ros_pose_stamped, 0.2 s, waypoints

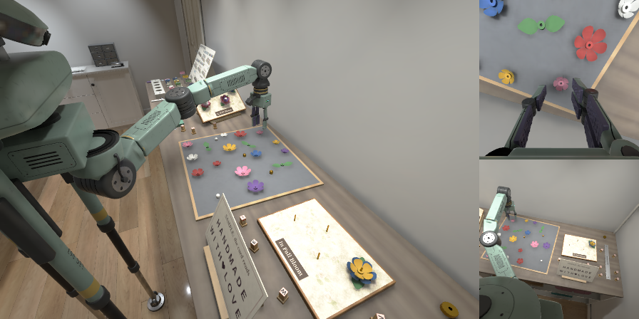R 836 289 927, 0 -1 -100, -34 94 -1, 46. Base. Camera 397 -567 1406, 29 76 -58, 92 -38 -4
pose: {position: {x: 0.8355, y: 0.2885, z: 0.9270}, orientation: {x: 0.175, y: -0.985, z: 0.006, w: 0.003}}
gripper: {position: 0.0456}
base: {forward: 0.0000, left: 0.0000, turn_left: 0.000}

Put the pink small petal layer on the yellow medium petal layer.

pose: {position: {x: 0.8365, y: 0.2924, z: 0.9166}, orientation: {x: 0.174, y: -0.985, z: 0.002, w: 0.001}}
base: {forward: -0.0001, left: 0.0001, turn_left: 0.000}
